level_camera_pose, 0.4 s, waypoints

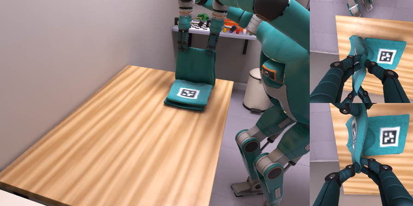R 141 377 1154, 3 100 3, -31 4 -95, 0, tips 0 -12 145, 12 5 147, -12 5 146. L 254 375 1114, -8 99 10, -30 7 -95, 2, tips 0 13 146, 12 -7 148, -12 -6 147. Base. Camera 572, 1 50 86, 100 -2 0
R535594539503600503469504405000t500500500i500500500m500500500 L564594529492599510470507405002t500500500i500500500m500500500 B500500500

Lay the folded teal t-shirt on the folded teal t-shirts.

R525606510508598518470519407000t500518491i500485493m500487494 L553606500496597525471523407000t500480490i500517491m500515492
